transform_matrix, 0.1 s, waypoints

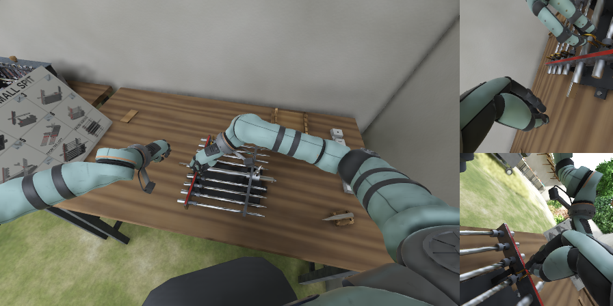R 439 -24 121, 5 27 -96, -8 96 27, 0, tips 10 39 103, 17 39 104, 3 48 106. L 517 86 134, 39 7 -92, -65 73 -22, 3, tips 13 -32 105, 18 -47 105, 3 -47 105. Base. Camera 111 -20 613, 60 -17 -78, -25 -97 2
right matrix: -0.996 -0.077 0.049 0.439 -0.061 0.961 0.270 -0.024 -0.068 0.265 -0.962 0.121; gripper: 0.000; thumb: 0.010 0.039 0.103; index: 0.017 0.039 0.104; middle: 0.003 0.048 0.106
left matrix: -0.653 -0.650 0.388 0.517 -0.684 0.727 0.065 0.086 -0.324 -0.222 -0.919 0.134; gripper: 0.003; thumb: 0.013 -0.032 0.105; index: 0.018 -0.047 0.105; middle: 0.003 -0.047 0.105
base: 0.000 0.000 0.000

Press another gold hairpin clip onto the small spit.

right matrix: -0.996 -0.076 0.049 0.439 -0.060 0.962 0.268 -0.024 -0.068 0.264 -0.962 0.113; thumb: 0.014 0.042 0.102; index: 0.016 0.038 0.103; middle: 0.004 0.043 0.104
left matrix: -0.653 -0.650 0.388 0.517 -0.684 0.726 0.065 0.085 -0.324 -0.223 -0.919 0.134; thumb: 0.014 -0.032 0.105
